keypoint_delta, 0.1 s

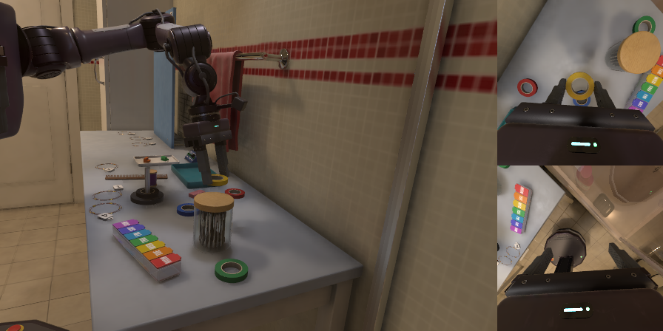R -299 72 312, 0 100 0, -27 0 -96, 110. L -56 216 685, 23 96 -13, -50 0 -87, 53. Base. Camera 316, 2 26 96, 100 -8 0

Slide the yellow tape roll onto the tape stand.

R500500500500500500500500500 L454496524495500508493501488 B500500500
